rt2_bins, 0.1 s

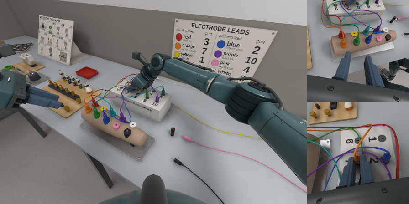R 631 106 105, 25 64 -73, 93 -37 0, 11. L 418 293 213, 38 -56 -74, -82 -57 1, 28. Base. Head 0 42. Camera 113 0 484, 74 0 -67, 0 -100 0

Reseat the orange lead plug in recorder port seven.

0 128 128 128 128 128 128 195 128 128 128 128 128 128 191 128 128 128 128 128
